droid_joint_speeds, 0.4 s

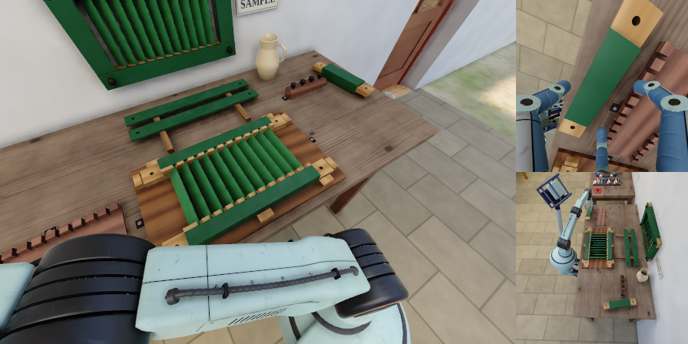R joints -67 52 35 -9 89 80, 267 609 79, 0 1 -100, 97 -23 -1, 101, tips 0 -59 147, 51 30 147, -51 29 147. Torso joints 194. Base. Head -37 56. Camera 34 168 517, 45 -33 -83, -60 -80 0

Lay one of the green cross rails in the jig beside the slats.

[0.01, -0.01, 0.19, -0.02, -0.17, 0.02, 0.28, 0.000, 0.000, 0.000, 0.000, 0.000, 0.000, 0.000, 0.000, 0.000, 0.000, 0.000, 0.000, 0.000, 0.00, 0.00]
